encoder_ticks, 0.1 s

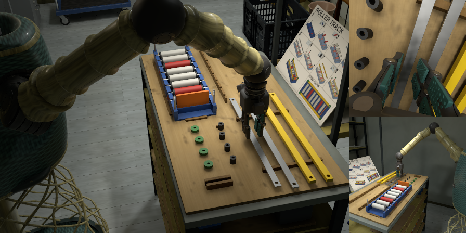R joints 142 35 11 104 -49 -49 -51, 721 -395 61, 0 -1 -100, 96 -28 0, 29. Torso joints 628. Base. Camera 11 -1339 989, 33 73 -60, 89 -45 -5
3663,2445,2172,3233,1493,1494,1469,29,628,0,0,2048

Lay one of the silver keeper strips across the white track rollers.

3658,2450,2176,3233,1484,1494,1475,29,627,0,0,2048
